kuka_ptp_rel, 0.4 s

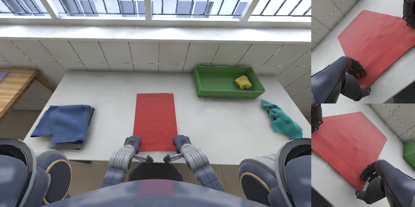R joints -10 -43 -13 122 -16 -50 15, 232 -121 800, -11 -2 -99, 98 15 -11, 31, tips 15 24 124, 21 70 126, 4 70 125, -12 71 122, -28 73 109. L joints 13 -48 -25 121 -20 -46 2, 228 102 801, -11 2 -99, -99 13 11, 32, tips 15 -23 124, 21 -70 125, 4 -70 125, -12 -71 122, -27 -72 109. Torso joints 638. Base. Head 0 58. Camera 98 0 1485, 53 0 -85, 0 -100 0

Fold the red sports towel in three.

R: PTP_REL {A1 0.03, A2 -2.16, A3 -0.22, A4 1.51, A5 -1.89, A6 3.83, A7 0.88}
R: GRIP(31.5)
L: PTP_REL {A1 -0.80, A2 -1.67, A3 0.35, A4 1.41, A5 -0.65, A6 3.48, A7 0.47}
L: GRIP(31.6)
